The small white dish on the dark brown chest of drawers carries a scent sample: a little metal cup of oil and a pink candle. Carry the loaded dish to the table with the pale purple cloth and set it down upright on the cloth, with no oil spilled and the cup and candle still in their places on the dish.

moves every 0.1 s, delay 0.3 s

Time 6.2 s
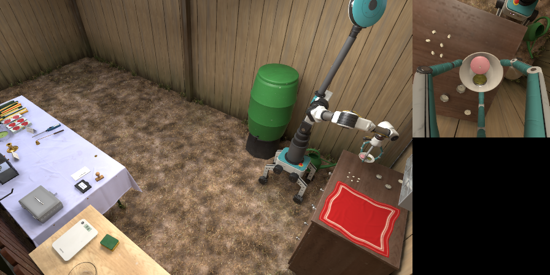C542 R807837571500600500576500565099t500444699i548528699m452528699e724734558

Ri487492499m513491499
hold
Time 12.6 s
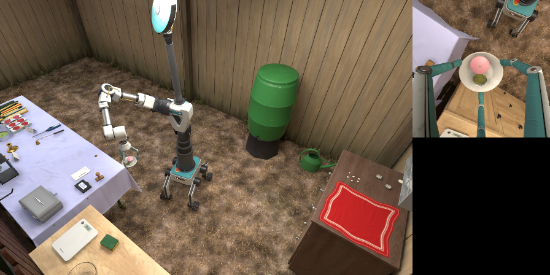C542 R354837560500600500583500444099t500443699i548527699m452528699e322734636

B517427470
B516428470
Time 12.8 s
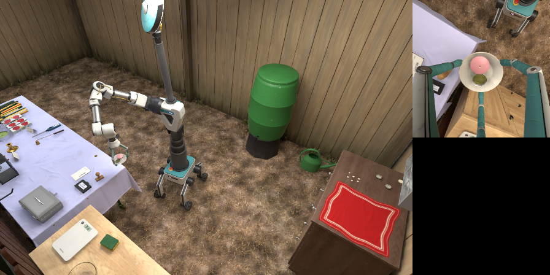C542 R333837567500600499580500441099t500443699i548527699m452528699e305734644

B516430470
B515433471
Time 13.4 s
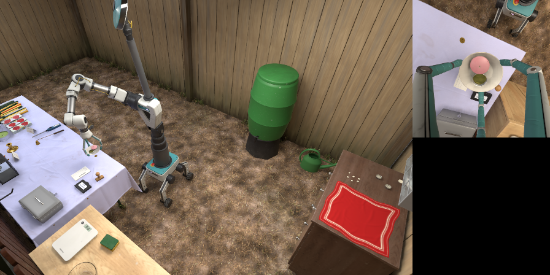C542 R276837592500600499572500431099t500443699i548527699m452528699e258734671

B512452480
B510457482
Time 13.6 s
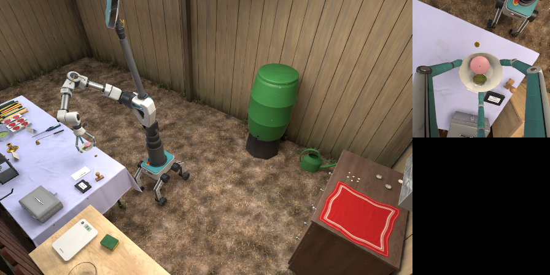C542 R261837600500600499570500428099t500443699i548527699m452528699e246734680

B509462483
B508467486
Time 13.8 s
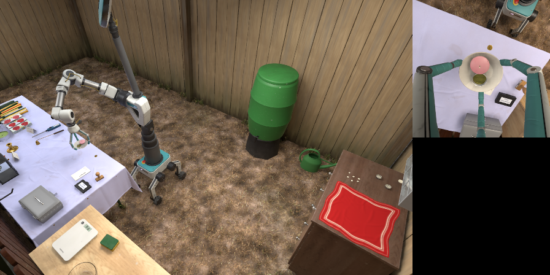C542 R248837607500600499567500426099t500443699i548527699m452528699e235734688

B507473489
B505479491
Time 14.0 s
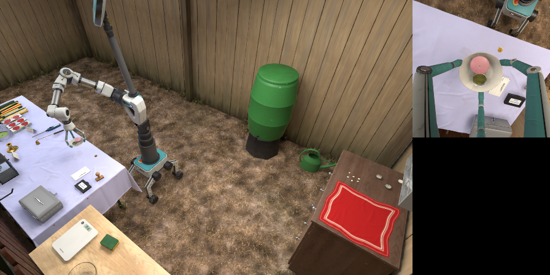C542 R238837613500600499565500424099t500443699i548527699m452528699e226734695

B504485493
B502491496
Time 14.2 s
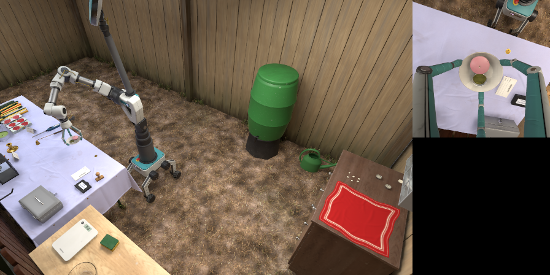C542 R230837618500600499564500423099t500443699i548527699m452528699e220733700

hold
hold
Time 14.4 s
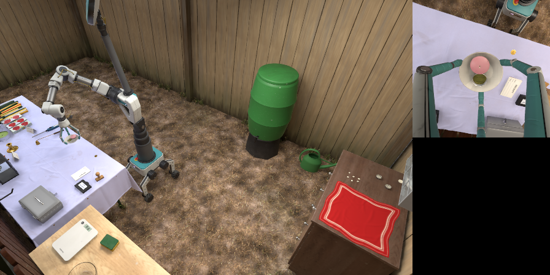C542 R225837622500600500563500422099t500443699i548527699m452528699e215733704

hold
hold
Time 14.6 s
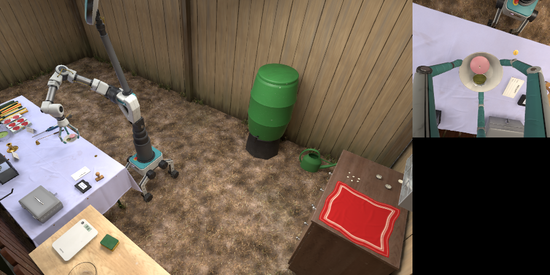C542 R223837623500600500562500422099t500443699i548527699m452528699e213733706

hold
hold
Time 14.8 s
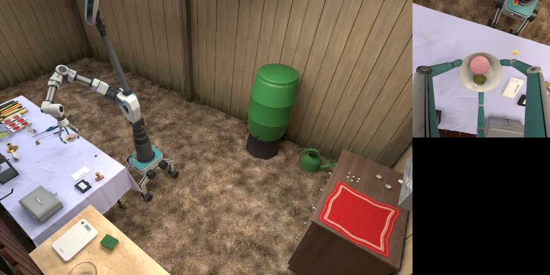C542 R224837623500600500562500422099t500443699i548527699m452528699e213733706

hold
hold
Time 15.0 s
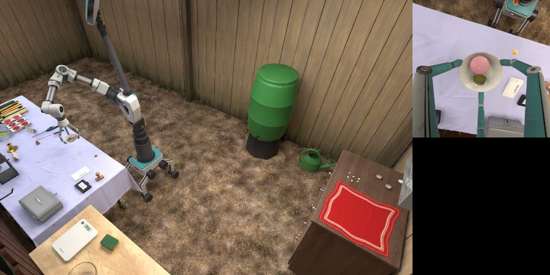C542 R224837622500600500562500422099t500443699i548527699m452528699e213733706

hold
hold
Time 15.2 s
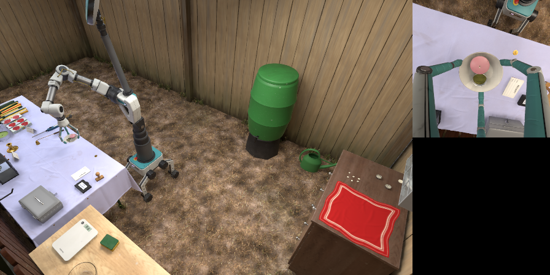C542 R224837623500600500562500422099t500443699i548527699m452528699e213734706

Rt500510500m511490499
hold
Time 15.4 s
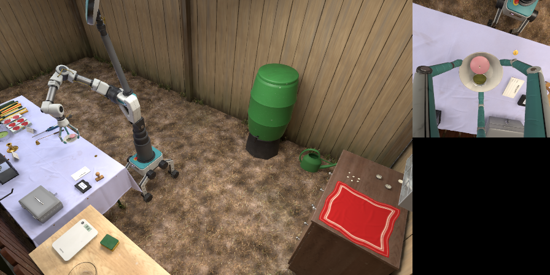C542 R224837623500600500562500422099t500443699i548527699m452528699e213734706

hold
hold
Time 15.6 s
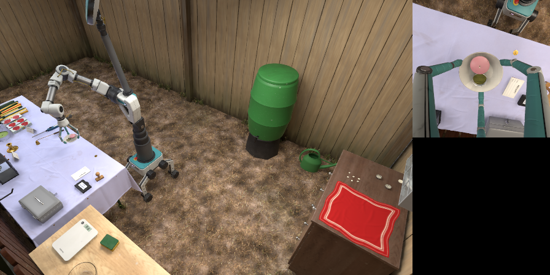C542 R224837623500600500562500422099t500443699i548527699m452527699e213734706

Rm512492499
hold
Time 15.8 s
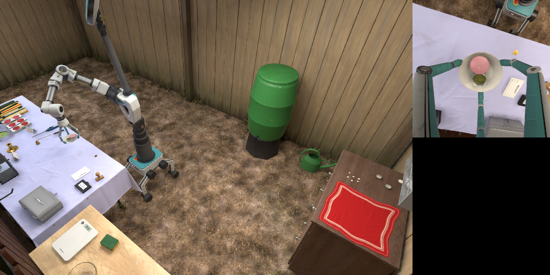C542 R224837623500600500562500422099t500443699i548527699m451527699e213734706

hold
hold
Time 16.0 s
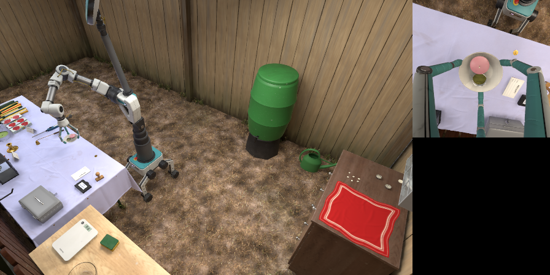C542 R224837623500600500562500422099t500443699i548527699m451527699e213734706

hold
hold
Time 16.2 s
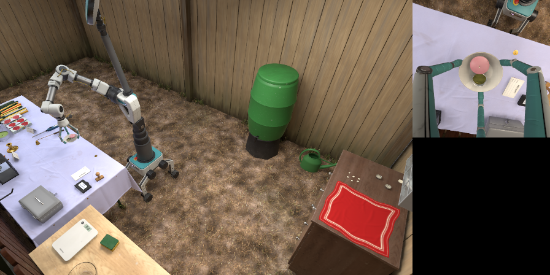C542 R224837623500600500562500422099t500443699i548527699m451527699e213734706

hold
hold
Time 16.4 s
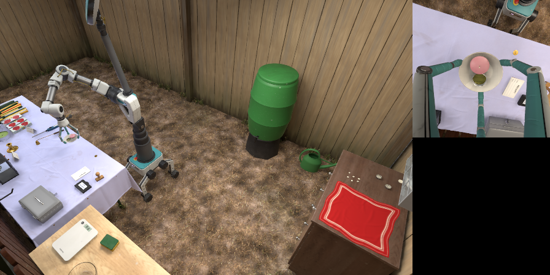C542 R224837623500600500562500422099t500443699i548527699m451527699e213734706

R499502500
R496507500
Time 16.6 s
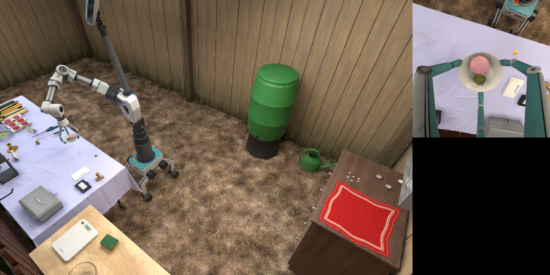C542 R224837623500600500562500422099t500443699i548527699m451527699e213734706

R490516500
R485525501i489491499
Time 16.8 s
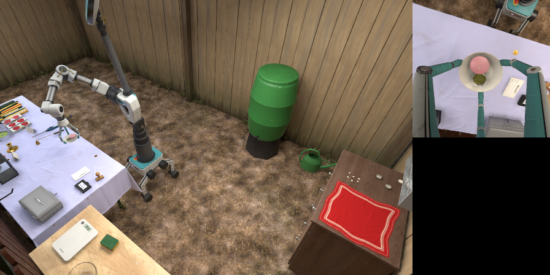C542 R224837623500600500562500422099t500443699i548527699m451527699e213734706

R483537501
R483546501e487526492
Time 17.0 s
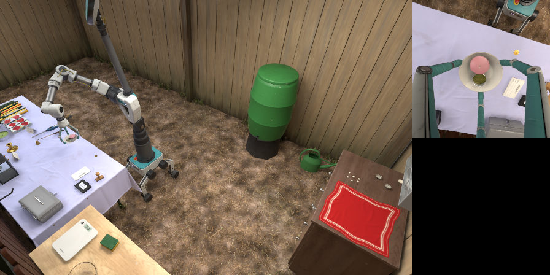C542 R223838623500600500562500422099t500443699i548527699m451527699e213734706

R487548501500500500500
R492544501
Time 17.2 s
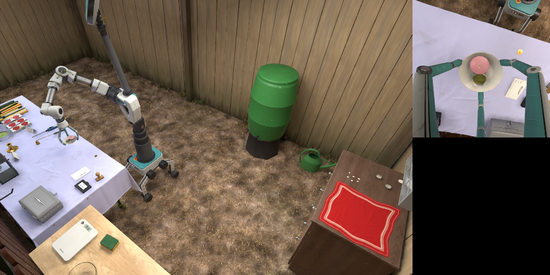C542 R220843623500600500562500422099t500443699i548527699m451527699e212736706

R497533501
R500522500
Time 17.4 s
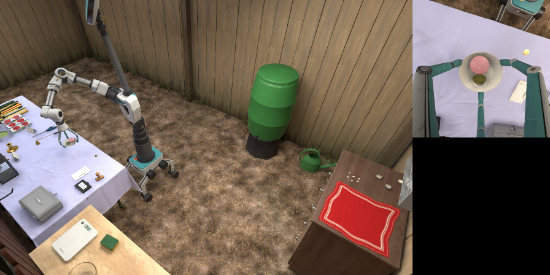C542 R217850623500600500562500422099t500443699i548527699m451527699e210739704

R501512500
hold
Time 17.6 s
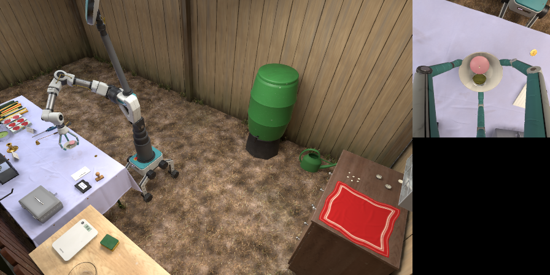C542 R216858623500600500563500422099t500443699i548527699m451527699e209743702

hold
hold
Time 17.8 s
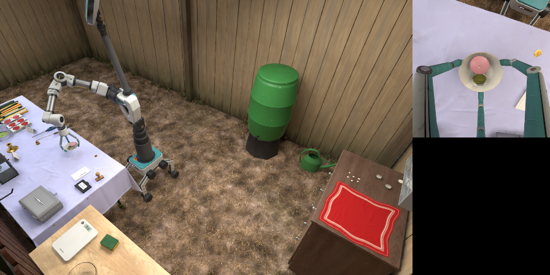C542 R216861623500600500562500422099t500443699i548527699m451527699e208745701

hold
R501503500
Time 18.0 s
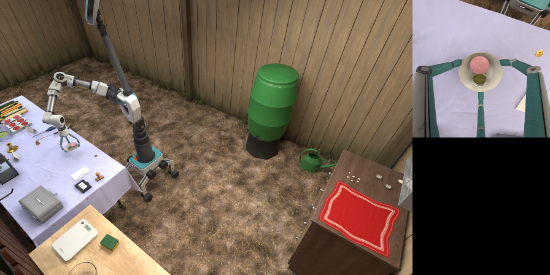C542 R215863623500600500562500422099t500443699i548527699m451527699e208745700

R501509500
R501517500
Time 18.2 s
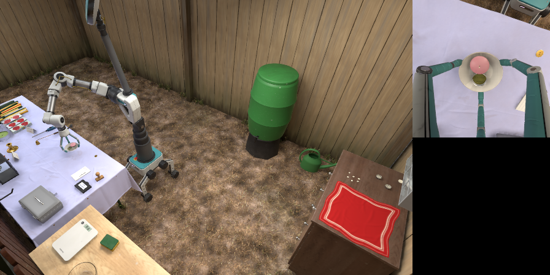C542 R216863623500600500562500422099t500443699i548527699m451527699e208745700

R501523500
R502525500
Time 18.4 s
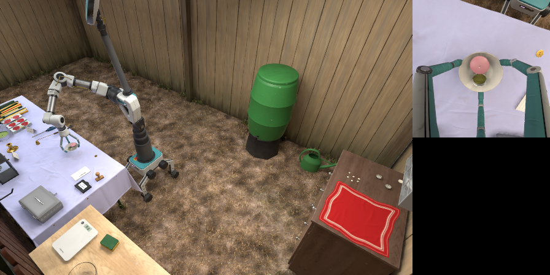C542 R215863623500600500562500422099t500443699i548527699m451527699e208745700

R502525501
R502520501e495516495
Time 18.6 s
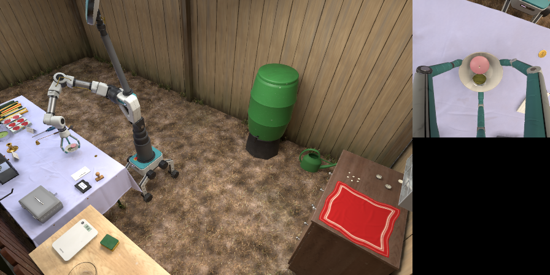C542 R215866623500600500563500422099t500443699i548527699m451527699e208746699

R502517501e495515497
R501511500e496511499
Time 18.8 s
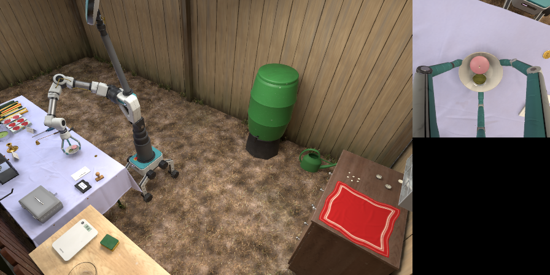C542 R215871623500600500562500422099t500443699i548527699m451527699e207748698

R501507500
R501503500
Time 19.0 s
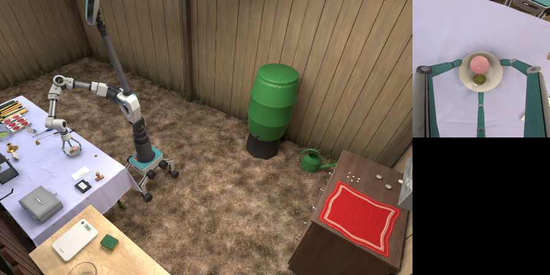C542 R216874623500600500562500422099t500443699i548527699m451527699e207750696

hold
hold
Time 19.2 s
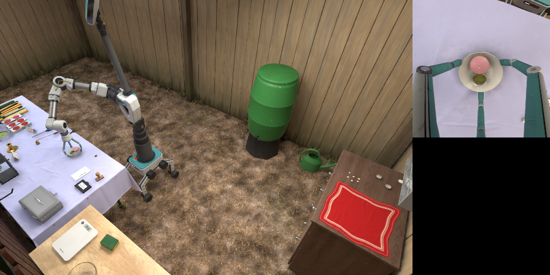C542 R216876623500600500562500422099t500443699i548527699m452527699e206752696

Rt500510500i489493500m511493500
Rt500505500i495497500m505497500
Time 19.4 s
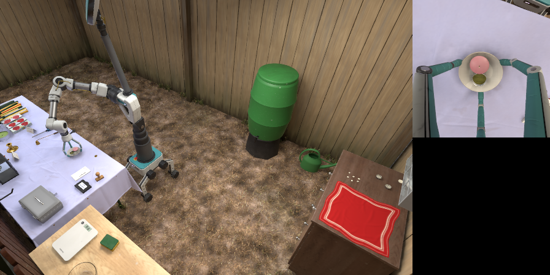C542 R216876623500600500562500422099t500442699i548526699m452527699e206752696

Rt500499500i500500501m499500500
Ri501500500
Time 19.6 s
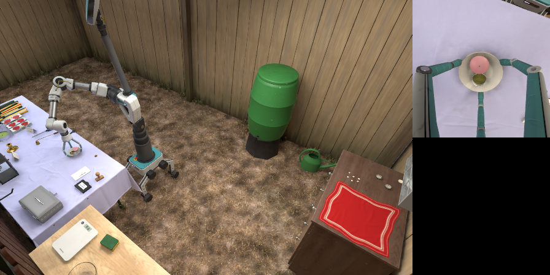C542 R216876623500600499562500422099t500442699i548526699m452527699e206752696

Rt500499500i501501500m499501500
Rt500498500i501501500m499501500
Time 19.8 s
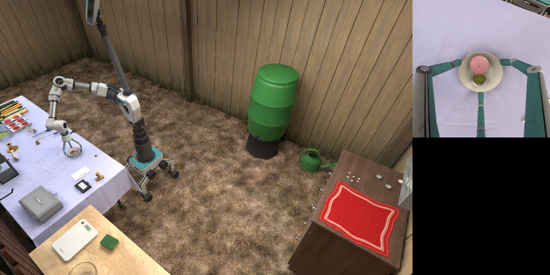C542 R216877623500600499562500422100t500442699i549526699m451527699e206752696

Rt500497500i502501500m498501500
Rt500492500i508505500m492505500
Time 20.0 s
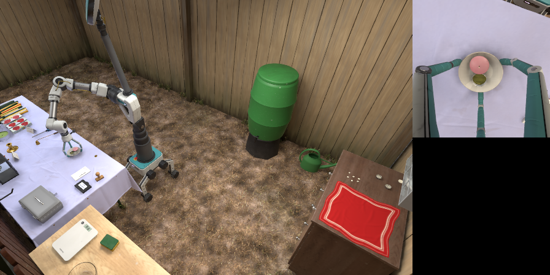C542 R216877623500600500562500422103t500440699i551527699m450527699e206752695

Rt500495500i507505500m493505500
Ri504504500
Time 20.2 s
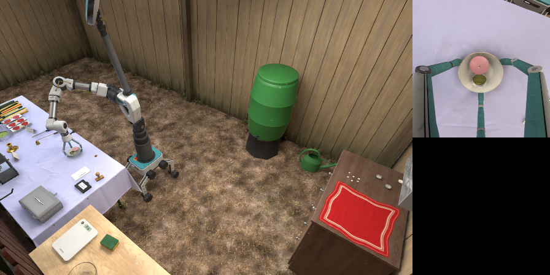C542 R216877623500600500562500422106t500439699i551528699m449528699e206752695

Ri500501500m500501500
R501496500t500495500i504503500m496503500
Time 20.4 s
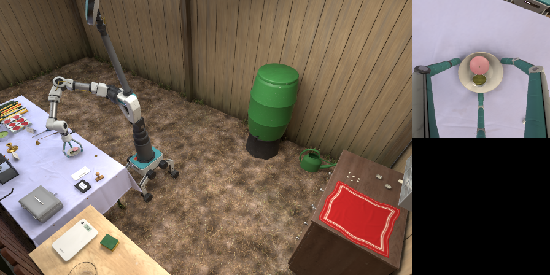C542 R216877623500600500562500422117t500434699i556531699m444531699e206752695

R501492500t500489500i509506500m491506500
R501483500t500485500i513508500m487508500
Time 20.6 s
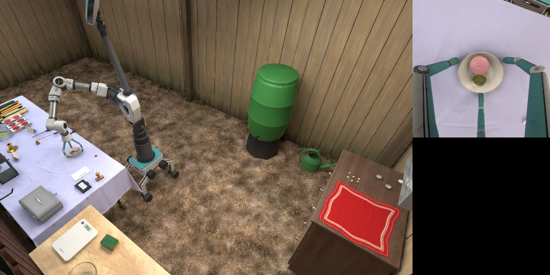C542 R216877623500600500562500422120t500433699i558533699m442533699e206752695

R501473500t500486500i512507500m487507500
R502461500m492504500
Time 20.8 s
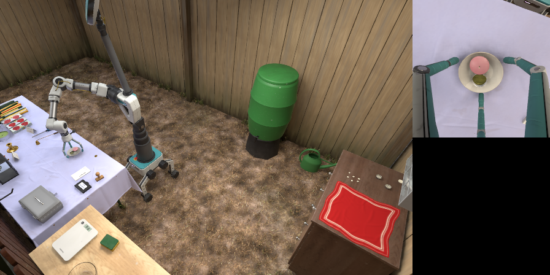C542 R216877623500600500562500422127t500430699i560534699m440535699e206752695

R502450500
R502441500e505480521
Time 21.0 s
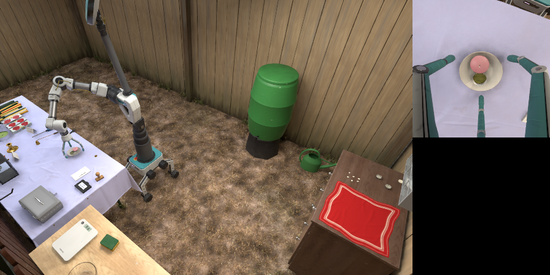C542 R215875623500600500562500422148t500419699i569540699m431540699e206751696

R501437500
R501443501
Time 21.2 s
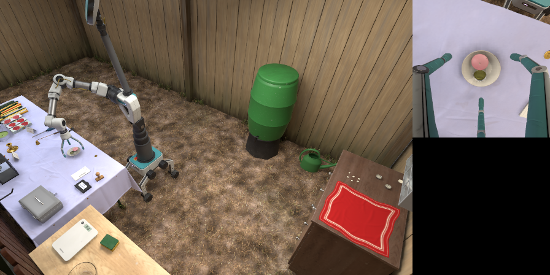C542 R215869623500600500562500422159t500414699i574543699m425543699e207749698

R501455500
R502470500
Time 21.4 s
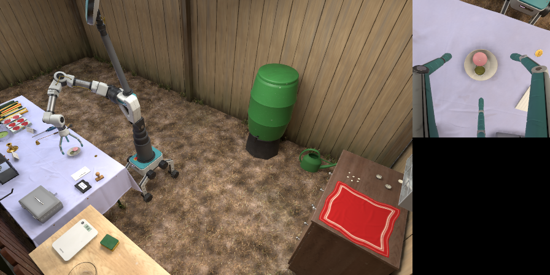C542 R216859623500600499562500422160t500413699i574543699m425543699e208745701

hold
hold
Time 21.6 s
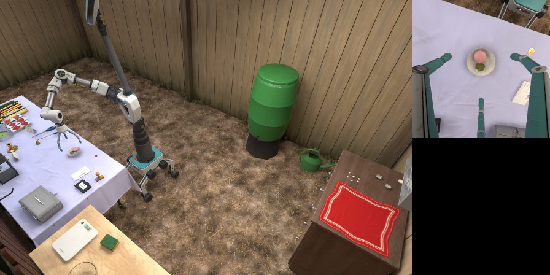C542 R215850623500600499562500422160t500413699i574543699m425543699e209741704

R501497500
hold
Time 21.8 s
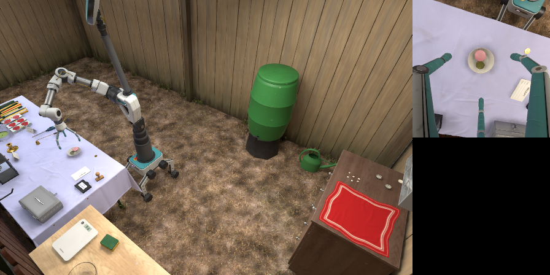C542 R216846623500600500562500422160t500413699i574543699m425543699e210739706

hold
hold
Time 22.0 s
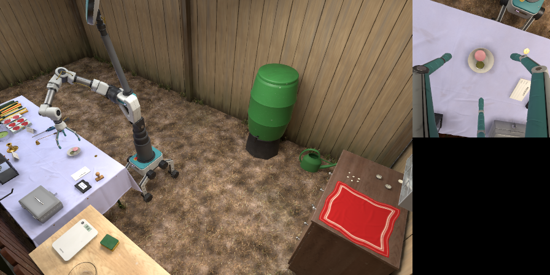C542 R216845623500600500562500422160t500413699i574543699m425543699e211738706

hold
hold
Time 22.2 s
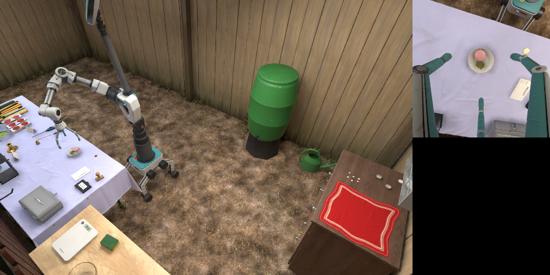C542 R216845623500600500563500422160t500413699i574543699m425543699e211738706

hold
hold
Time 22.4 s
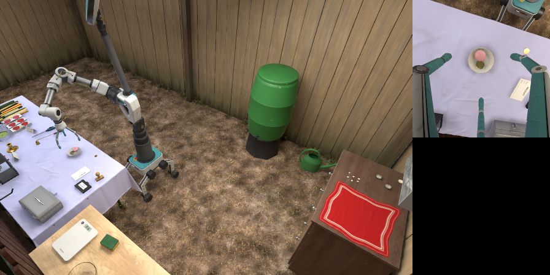C542 R216845623500600500562500422160t500413699i574543699m425543699e211738706

hold
hold
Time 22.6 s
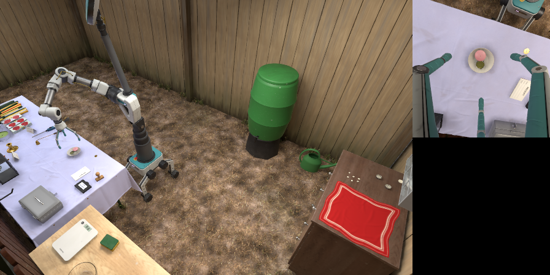C542 R216845623500600500562500422160t500413699i574543699m425543699e211738706

hold
hold
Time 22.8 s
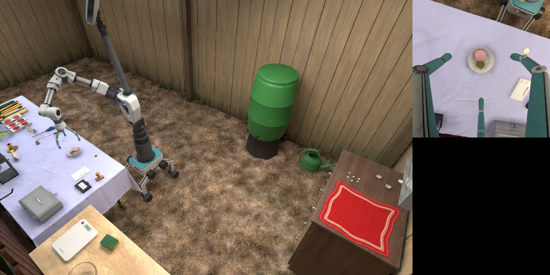C542 R216845623500600500562500422160t500413699i574543699m425543699e211738706

hold
hold
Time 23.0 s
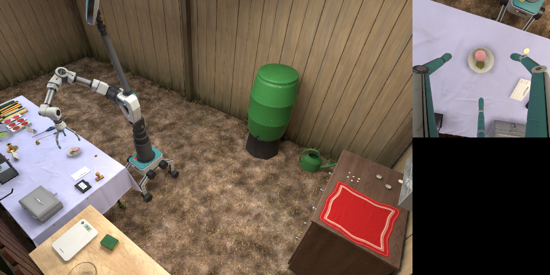C542 R216845623500600500562500422160t500413699i574543699m425543699e211738706

hold
hold
